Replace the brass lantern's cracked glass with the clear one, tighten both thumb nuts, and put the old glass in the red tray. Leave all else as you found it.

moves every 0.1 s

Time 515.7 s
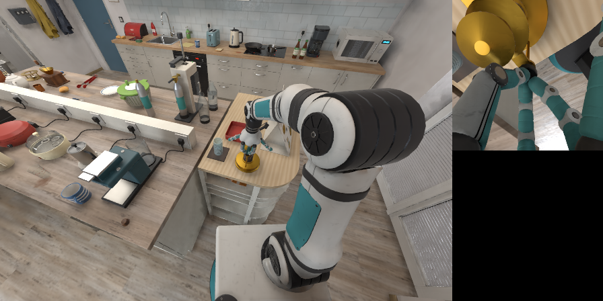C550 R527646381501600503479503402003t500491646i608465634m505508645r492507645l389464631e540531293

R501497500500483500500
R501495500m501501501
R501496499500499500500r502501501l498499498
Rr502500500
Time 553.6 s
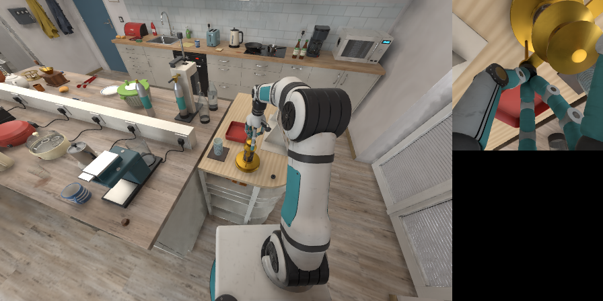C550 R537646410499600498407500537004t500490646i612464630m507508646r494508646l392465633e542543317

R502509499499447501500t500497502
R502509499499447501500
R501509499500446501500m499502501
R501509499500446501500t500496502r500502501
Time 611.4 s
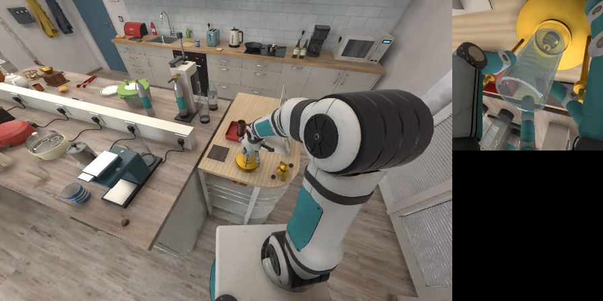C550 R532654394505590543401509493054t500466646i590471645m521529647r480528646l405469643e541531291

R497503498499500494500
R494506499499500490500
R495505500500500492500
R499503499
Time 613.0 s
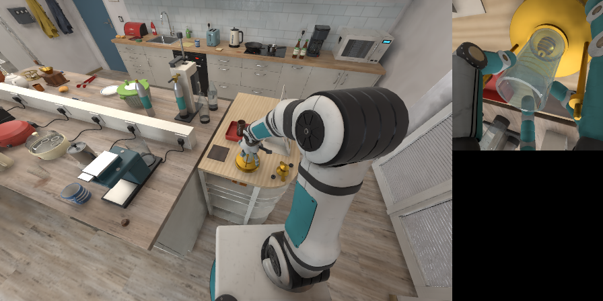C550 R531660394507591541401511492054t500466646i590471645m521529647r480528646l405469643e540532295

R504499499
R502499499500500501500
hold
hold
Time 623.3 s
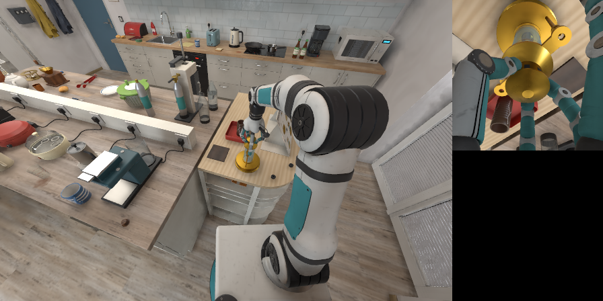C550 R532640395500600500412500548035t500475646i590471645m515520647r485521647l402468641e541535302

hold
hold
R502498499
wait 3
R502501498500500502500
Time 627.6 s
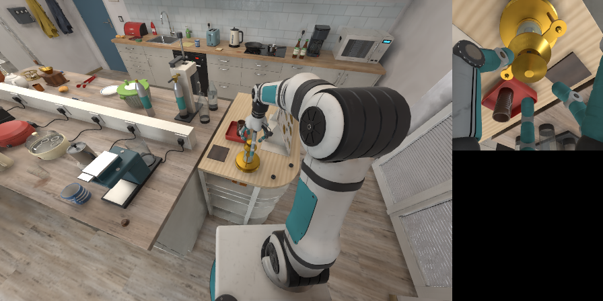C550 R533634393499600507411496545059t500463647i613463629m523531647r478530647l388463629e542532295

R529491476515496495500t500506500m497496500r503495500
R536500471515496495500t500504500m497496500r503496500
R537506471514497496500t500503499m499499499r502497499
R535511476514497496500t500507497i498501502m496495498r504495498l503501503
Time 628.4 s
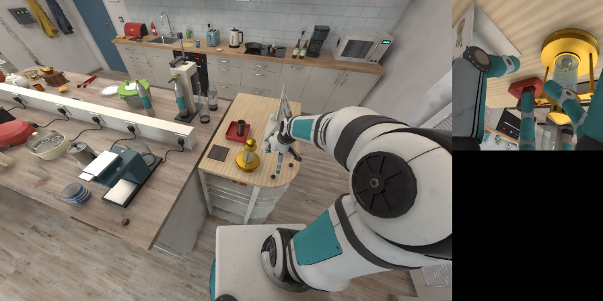C550 R562641379506592539405493531039t500473645i611464630m517523645r484522645l390464632e545527271

R541532503487496501500r499502501
R539534506486497502500t500495502m502502502l496499496
R538534508487497501500i502500498
R537535510488497501500i503500498
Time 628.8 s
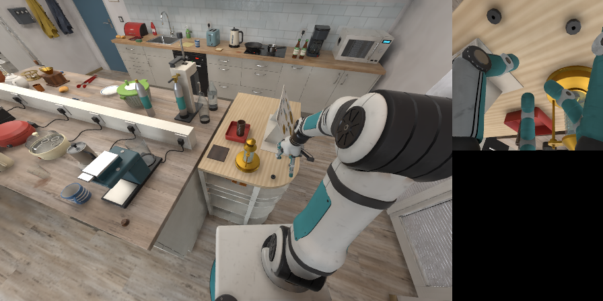C550 R579656380502598520404497527043t500470647i609464632m517524646r483524646l391464632e553532292

R536535511489497501500
R534534512491497500500i504499496
R530531512492498500500i502499498
R524524510493498500500
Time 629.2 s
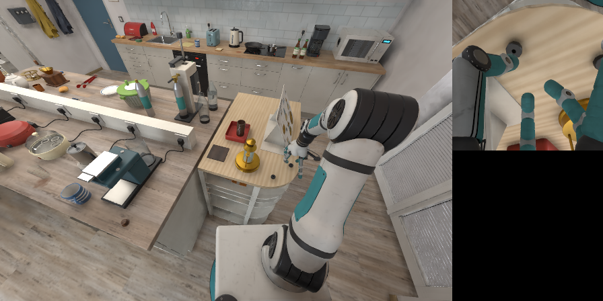C550 R594672385500600505403499523043t500470646i612464629m517524646r483524646l390465632e563542311

R517517507495499500500
R509509503
hold
hold
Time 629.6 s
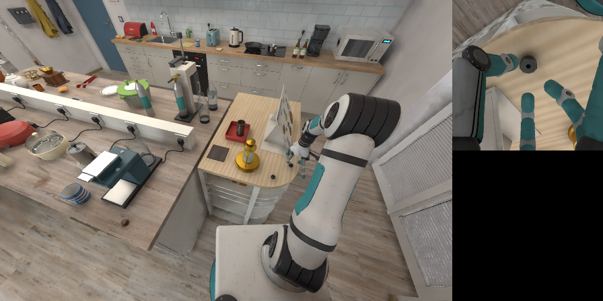C550 R598677387500600500402500522043t500470646i613463629m517524646r483524646l390465632e567547317

R499499499500500500500
hold
R500500499
R500507499
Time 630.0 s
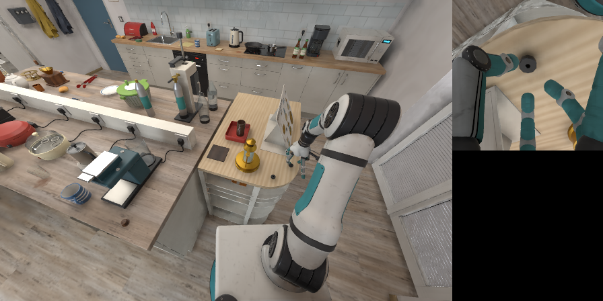C550 R598677387500600500402500522043t500470646i613463629m517524646r483524646l390465632e567547317

R499514499
R499516500
R500515500
R500514499
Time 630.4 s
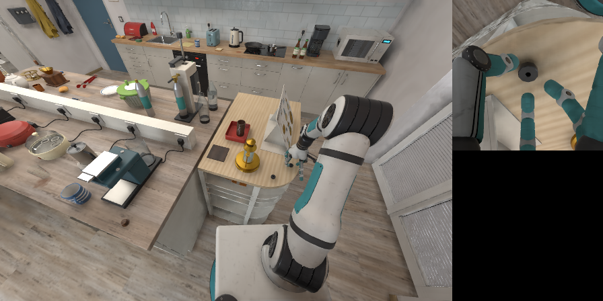C550 R598684388500600500402500522043t500470646i613463629m517524646r483524646l390465632e568551320

R500512498
R500507498
hold
hold
Rt500501500m499499500r501499500
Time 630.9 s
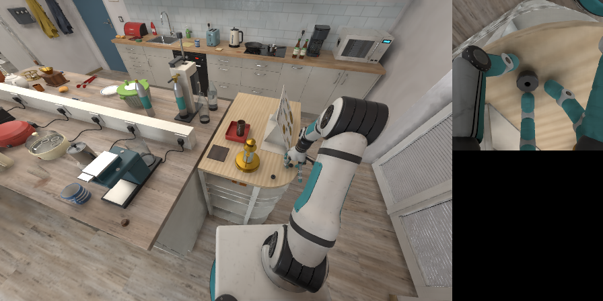C550 R598687387500600500402500522043t500470646i613463629m517524646r483524646l390465632e569552322

Rt500505500m497496500r503496500
hold
Rt500505500m497496500r503496500
Rt500505500m497496500r503496500
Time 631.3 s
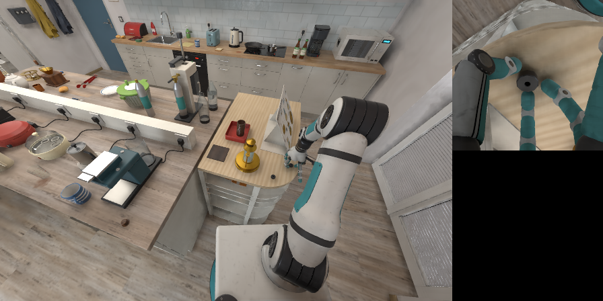C550 R598687387500600500402500522035t500475646i613463629m515520647r485521647l390465632e569552322

Rt500505500m497496500r503496500
Rt500505500m497496500r503496500
Rt500505500m497496500r503496500
Rt500505500m497496500r503496500
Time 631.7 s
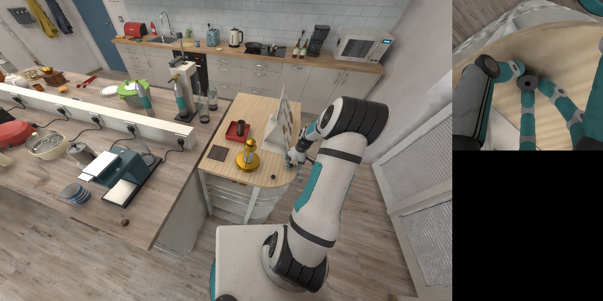C550 R598687387500600500402500522024t500481647i613463629m512516647r488517647l390465632e569552322

Rt500500499m498498500r500499500
Rt500503498i499500501m498497498r502497498l498499498
Rt500506497i496501504m497496497r503495497l501500501
Rt500506497i493502506l503501503
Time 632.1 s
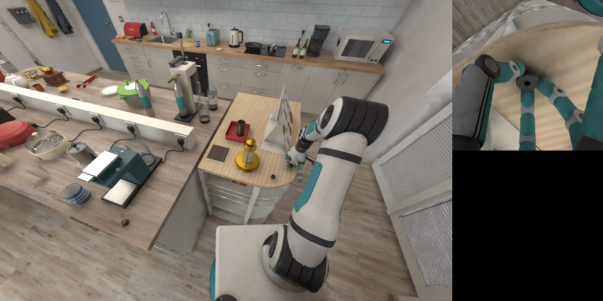C550 R598687387500600500402500522022t500481647i611464631m511515647r489516647l391465633e569552322

Rt500506497i493502506l505501504
Ri494502505l505502504
Ri494502505m497496498l504501503
Ri494502504l504501503
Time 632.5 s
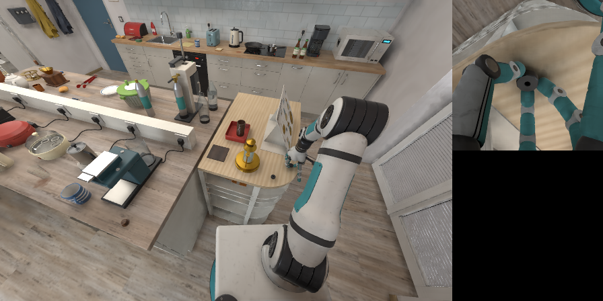C550 R598687387500600500402500522022t500481646i604466637m511515647r489516647l396466637e569552322

Ri496501503l504501503
hold
R499499499t500505498i498501501
Ri499501501l500501500
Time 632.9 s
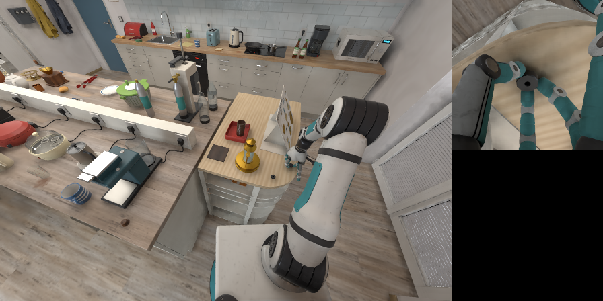C550 R598687387500600500402500522022t500481646i600467640m511515647r489516647l400467640e569552322

R499499500
Ri498501501l499500499
Ri501500499r504496497l501500501
hold
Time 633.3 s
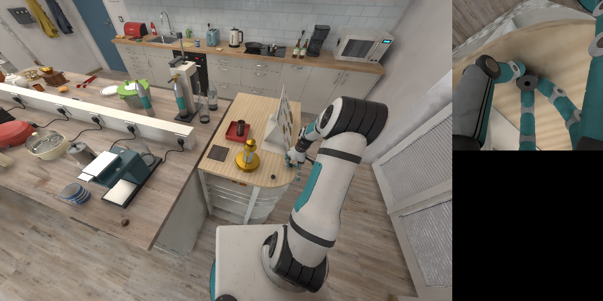C550 R598687387500600500402500522022t500481647i599468640m511515647r489516647l399468639e569552322

R500492498501499499500i499500500l503500501
R499480498503499499500r503496498l499499499
R495467497507498499500
R489457496510497498500i496501502l502501501
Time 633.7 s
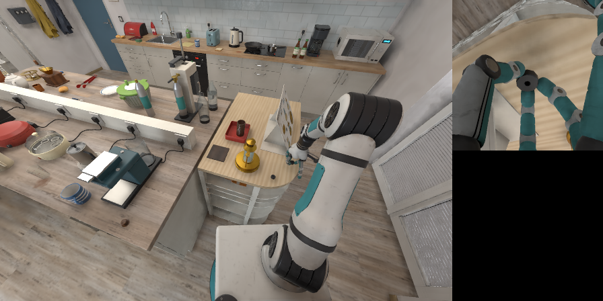C550 R596677387501600507402500519022t500481647i597468641m511515647r489516647l399467639e566547316

R482453494511497497500i496501502l502501501
R475455493511498498500
R471458492510498498500l502501501
R468459492509497498500l503501502
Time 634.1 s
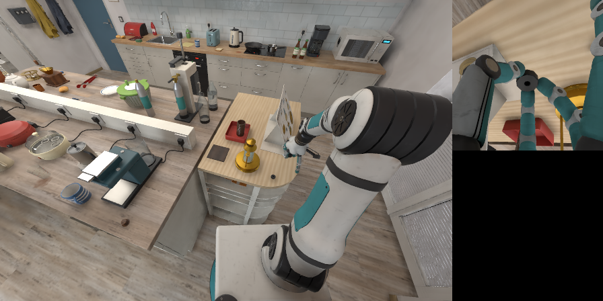C550 R585658385505597524401501516022t500481647i594469643m511515647r489516647l403468641e556534298

R467461492509497499500
R465463492509498499500
R463464495509498499500
R462465499510497499500
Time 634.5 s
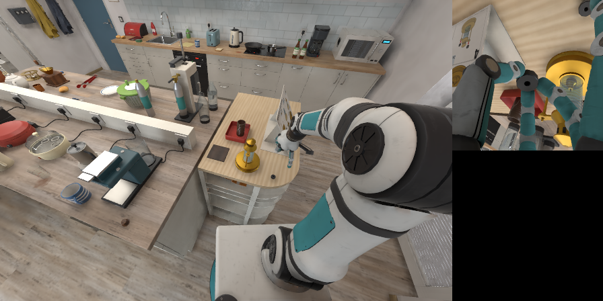C550 R569641383506592537401502512022t500481647i594469643m511515647r489516647l405469643e547528278

R462467506507497499500
R462470513501497499500
R463475523495496500500
R465480532489496502500
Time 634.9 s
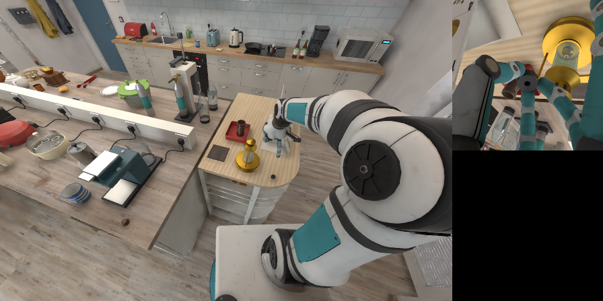C550 R554630389506592539400503508022t500481647i594469643m511515647r489516647l405469643e545528274

R466487537485496502500
R468495540484496502500
R473506536484496502500
R479519527484496502500
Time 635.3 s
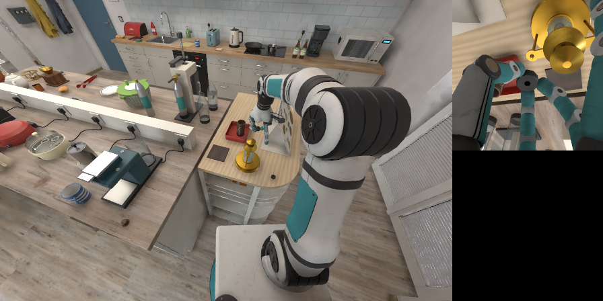C550 R539629406502599513400502501022t500481647i594469643m511515647r489516647l405469643e543533298

R487526517486496502500
R495526507491497502500
R500523501495499501500
R502520498
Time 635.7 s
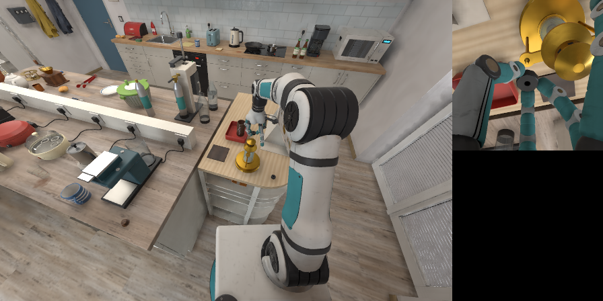C550 R536641409501600499400501498022t500481647i594469643m511515647r489516647l405469643e542541313

R501514499
R501506499
hold
hold
hold
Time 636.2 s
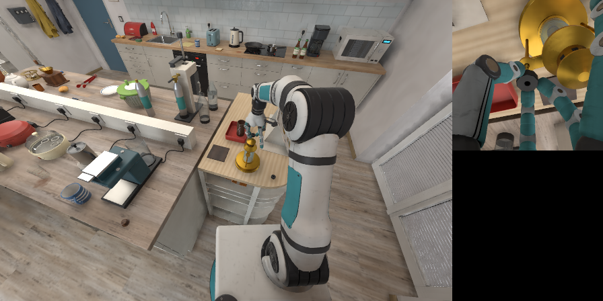C550 R536644409500600500400500498022t500481647i594469643m511515647r489516647l405469643e542542314

hold
hold
R502499499
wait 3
R501503499500500501500
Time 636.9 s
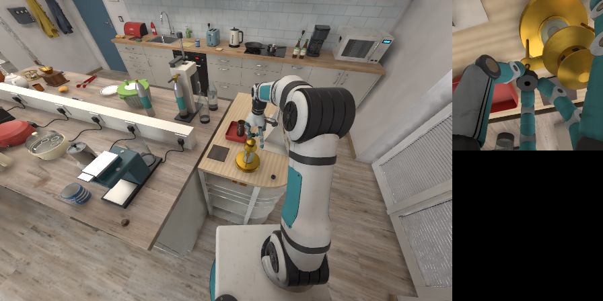C550 R537644409500600500400500498022t500481647i594469643m511515647r489516647l405469643e542542314

R501508499
R502508499
R501505499
R501503499
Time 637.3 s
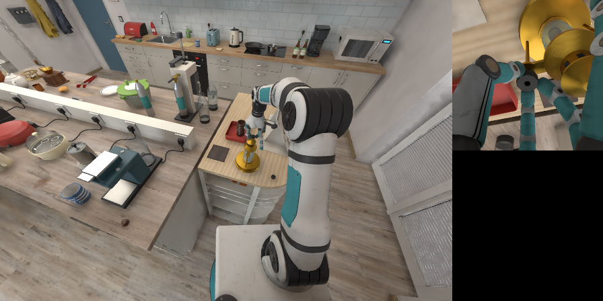C550 R537647409500600500400500498022t500481647i594469643m511515647r489516647l405469643e542543315

R501503499
R501503499
R501503499500501500500
R501501499500507500500
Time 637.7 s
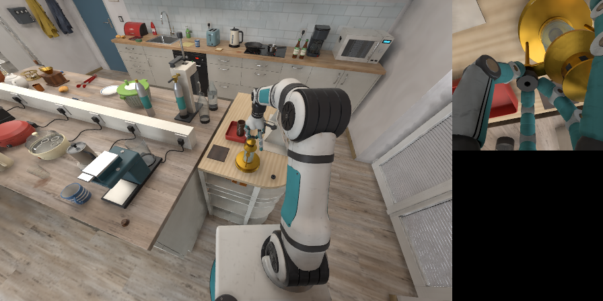C550 R537649409500600499400500500022t500481646i594469643m511515647r489516647l405469643e542543316

R501499499500514500500
R501499499500517500500
R501500499500517500500
R501499499500517500500
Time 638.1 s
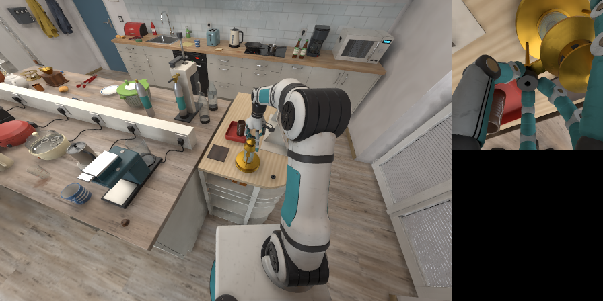C550 R537649409500600499403500524022t500481646i594469643m512515647r489516647l405469643e542543316

R501499499500516501500m497495497r501495498
R502499499500510501500
R502499499500504500500
hold
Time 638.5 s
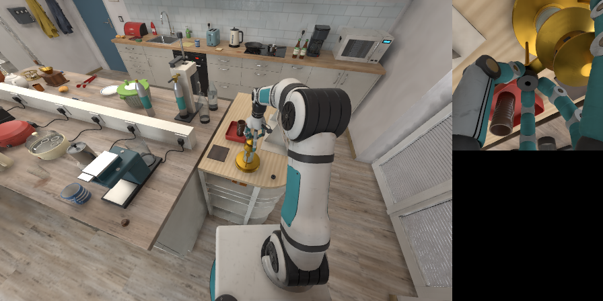C550 R537649409499600499407499537022t500481646i594469643m512515647r489516647l405469643e542543316

hold
Rt500504498m497497498r501497498
Rt500501499m499499499r500499499
Rt500499500m501500500r500501500
hold
Rt500499500m501501500r499500500
Rt500499500r499501500
Rt500497500m502503500r497502500
Rt500493500i506498496m503505500r496505500l494498496
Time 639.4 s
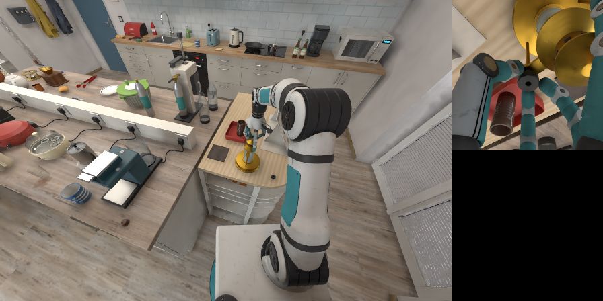C550 R537649409499600499407500537028t500478647i594469643m514517647r487518647l405469643e542543316

Rt500494500i512496493l489496492
Ri513496492l488496492
Ri511496492r499501500l488496491
Ri507498494l492497493
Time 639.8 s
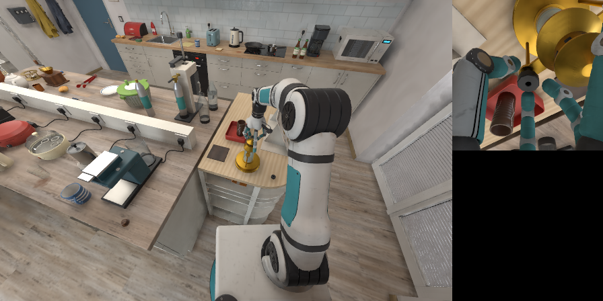C550 R537649409499600499407500537037t500473647i607465635m516521647r484522647l393465634e542543316

R501498499l495498495
R501492499
R501485499i504499496l497500498
R500479499499500500500l498500498
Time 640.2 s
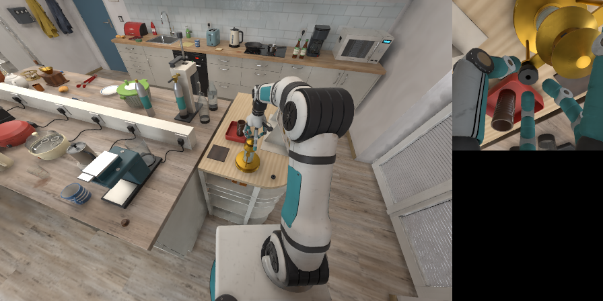C550 R537644409499600499407500537038t500473647i609465633m516521647r484522647l390464632e542543315

R500478499498497500500t500502500i504499496m498498500r501498500l496499496
R501486499498484500500t500505500m496495500r503495500
R501495499500469501500t500508500m494493500r505493500
R501500499500463501500t500510500m493491500r506491500
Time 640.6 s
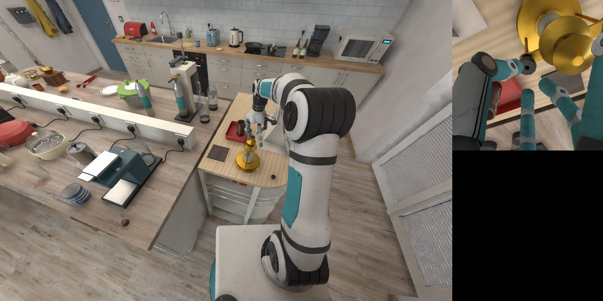C550 R537640409499600498400499506026t500479647i609465633m512517647r487517647l387463629e542542314

R501499499500462501500t500511500m493491499r507490499
R501499499500462501500t500505500m496495499r504495499
R501499498501462501500t500505500m497496499r504495499
R501499498501461501500t500503499m498497499r502498499l501500501
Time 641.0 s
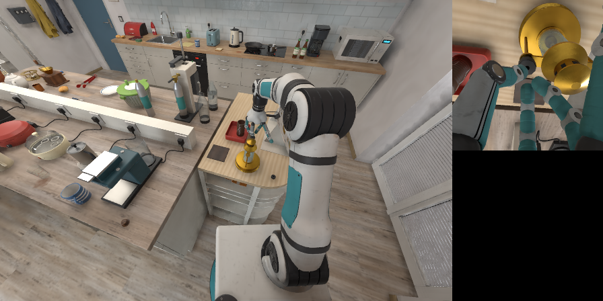C550 R537640409500600498414498450009t500487647i609465633m507510647r493510646l387463629e542542314

R501499499500461501500t500506496i502499498m496495497r503496497l504501503
R501499499500462501500t500501500i504498496m499499500r501499500l499500500
R501499499501462501500t500503499i504499497m498498499r502498499l500500501
R501499499501462501500t500505498i501500499m496496497r504496498l503501503
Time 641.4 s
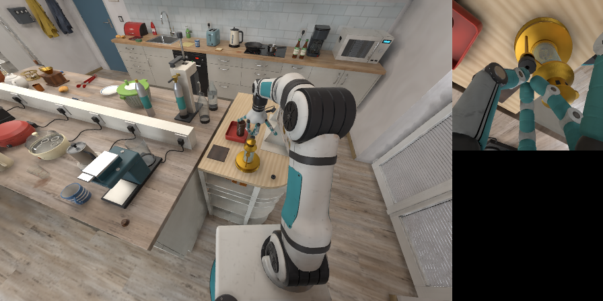C550 R537640409500600498456498410004t500491645i610464632m507508646r493508646l387463629e542542314

R501500499500465501500t500499501i503499497m499500500r501500500l499500500
R501506499500478501500r501501501
R501511499m500502501
R501508499
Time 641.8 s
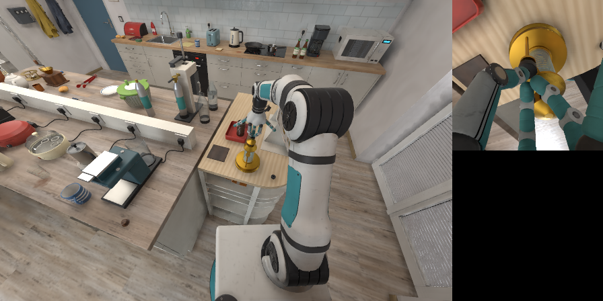C550 R537643409499600498482497402005t500490646i612464630m507508647r493508647l389464631e542543315

Rr501500500
R501499498500500500500
hold
R501501499
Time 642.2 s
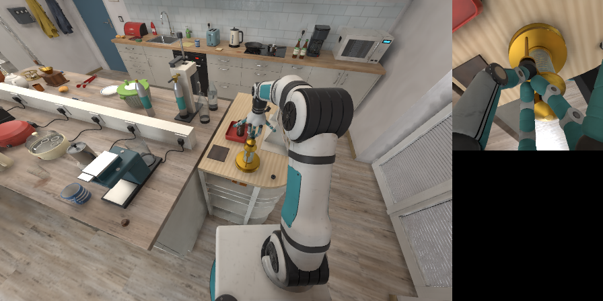C550 R537643409499600497482497402006t500489647i612463629m507508647r493509647l388464630e542543315

R501508499
R501514499500504500500
R501510499500522500500
R501509499500542499500
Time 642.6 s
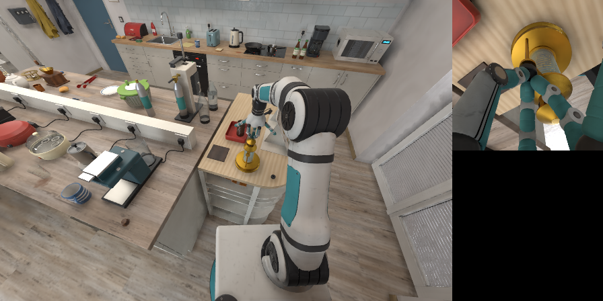C550 R536645410499600498460498408005t500490646i612463629m508508646r494508646l388464630e542543317

R501509499499551499500m498500500
R502509499499552499500t500499501
R502509499499553499500m497501500
R502509499499553499500
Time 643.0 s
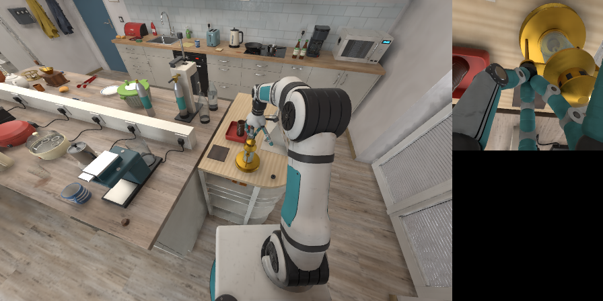C550 R537645410499600499407499464005t500490646i612463629m508508646r494508646l388464630e542543317

R502509499498553499500
R501509499498553499500t500498501
R501509498499552498500m496501500
R502509498499552498500r500501501
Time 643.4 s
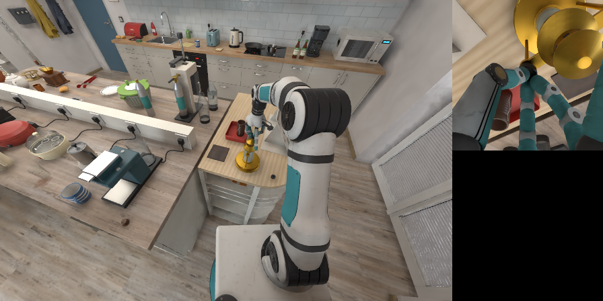C550 R536645410500600499409500541004t500490646i612463629m507508646r494508646l388464630e542543317

R502509498498553499500m496502501
R502509498498553499500
R502509498499553499500t500498502
R502509498499553499500
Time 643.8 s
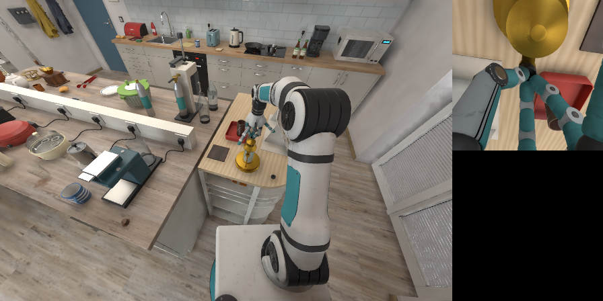C550 R536645410499600499465501594004t500490647i612463629m506507647r493507646l388464630e542543317

R502509497498553499500m496504500
R502510498498552499500t500498501m496504500r501503501
R501510498499552499500
R501509498499553499500
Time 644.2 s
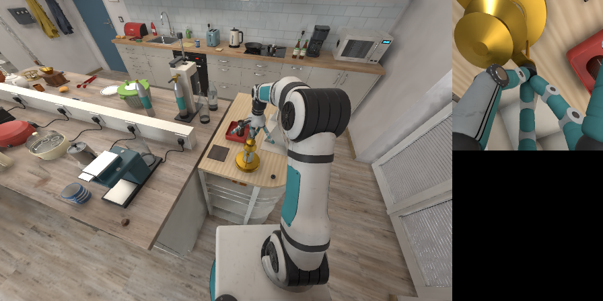C550 R537645410499600499542502591004t500490647i612463629m506508646r493508646l388464630e542543317

R501509498499553499500t500497501m496504501
R501509498499553499500
R501509498499553499500
R501509498498553499500m497505501r502503501
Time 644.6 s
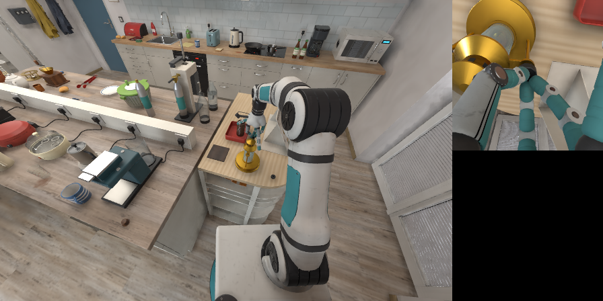C550 R537645410500600498594501533004t500490646i612463629m506507646r493508646l388464630e542543317

R500509498498552500500
R500509498499552499500r502504501
R500509498499553499500t500497502r502504502
R500509498499553499500m497506502
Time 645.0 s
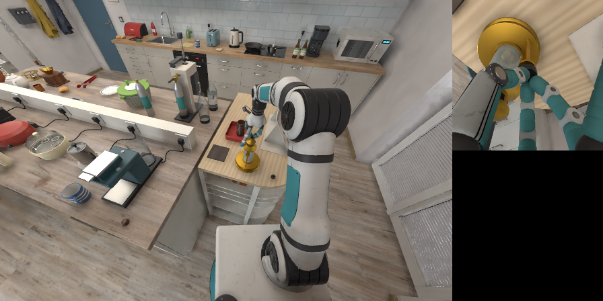C550 R537645410500600498594500466004t500490646i612463629m506508646r494508646l388464630e542544317

R501509498499553499500
R501509499499553499500t500496502
R501509499499553499500
R501505499499539500500m496506501
